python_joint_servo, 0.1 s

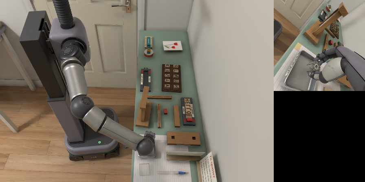R joints 105 83 44 64 146 70 73, 383 -477 68, -1 0 -100, 40 92 0, 23, tips 13 21 104, 21 56 106, 5 57 105, -8 36 47. Torso joints 802. Base. Camera 286 -934 1075, 6 61 -79, 99 -11 0
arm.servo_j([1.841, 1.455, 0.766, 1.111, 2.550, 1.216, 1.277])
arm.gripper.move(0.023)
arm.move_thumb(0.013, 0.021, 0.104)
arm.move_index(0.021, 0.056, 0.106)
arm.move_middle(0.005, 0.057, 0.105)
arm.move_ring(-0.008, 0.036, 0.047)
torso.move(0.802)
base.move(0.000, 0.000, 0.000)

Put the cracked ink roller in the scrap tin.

arm.servo_j([1.806, 1.434, 0.763, 1.084, 2.607, 1.203, 1.232])
arm.gripper.move(0.008)
arm.move_thumb(0.014, 0.030, 0.102)
arm.move_index(0.020, 0.051, 0.105)
arm.move_middle(0.005, 0.052, 0.104)
